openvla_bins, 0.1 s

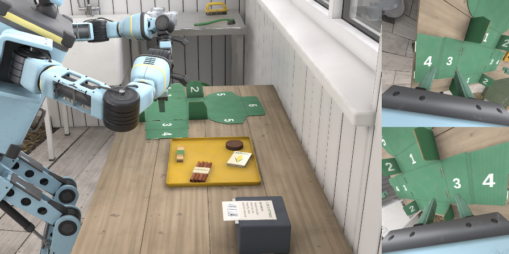R -101 -84 1675, 1 61 79, 3 79 -61, 45. L -103 -233 2024, 4 100 -9, 1 -9 -100, 45. Base. Camera 669, -3 -92 -40

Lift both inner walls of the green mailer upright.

128 130 135 129 128 128 104 128 134 124 126 128 128 105 128 128 128
